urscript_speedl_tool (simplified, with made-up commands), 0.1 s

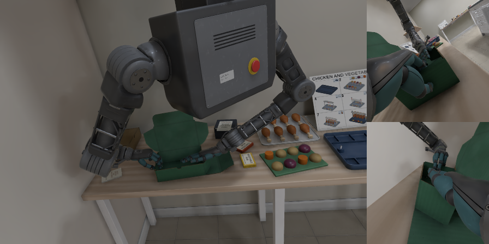R -36 678 855, -43 84 -32, -90 -38 21, 29, tips 52 105 74, 27 144 97, 4 154 102, -18 145 97. L -251 639 888, 48 88 0, -88 48 1, 7, tips 16 -42 121, 24 -64 125, 7 -64 125, -10 -43 56. Base. Camera 680, -8 42 90, 98 18 0

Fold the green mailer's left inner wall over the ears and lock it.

right: speedl(in_tool([0.000, 0.000, 0.000, 0.00, 0.00, 0.00]), a=5)
right: rq_move(178)
right: set_thumb([0.000, 0.000, 0.000])
right: set_index([0.000, 0.000, 0.000])
right: set_middle([0.000, 0.000, 0.000])
right: set_ring([0.000, 0.000, 0.000])
left: speedl(in_tool([-0.003, 0.008, 0.027, -0.39, 0.00, 0.02]), a=5)
left: rq_move(254)
left: set_thumb([0.004, -0.016, -0.010])
left: set_index([0.000, 0.000, 0.000])
left: set_middle([0.000, 0.000, 0.000])
left: set_ring([0.000, 0.000, 0.000])
set_base([0.000, 0.000, 0.00])
